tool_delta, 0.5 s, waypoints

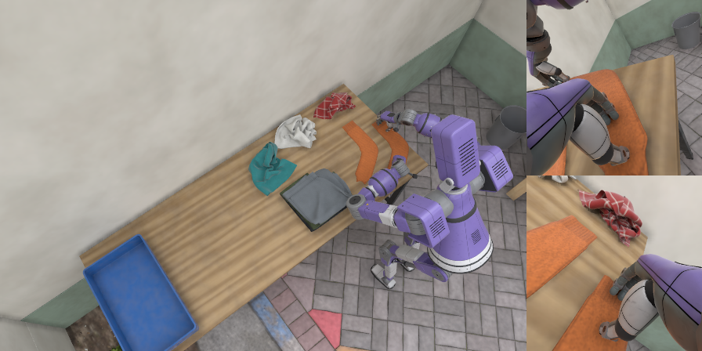R 592 1963 1226, 0 100 0, -64 0 77, 44, tips 15 17 124, 21 77 126, 4 76 125, -13 77 122. L 632 1965 956, 0 100 0, -31 0 -95, 45, tips 15 -17 125, 21 -77 126, 4 -77 125, -12 -77 122. Base. Camera 1983, -4 90 43, 100 5 0

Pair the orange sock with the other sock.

R500499503501500499495t500504500i500497500m500500501r500494500 L500500505500500500492t500493499i500504499m500502499r500506500 B500500500
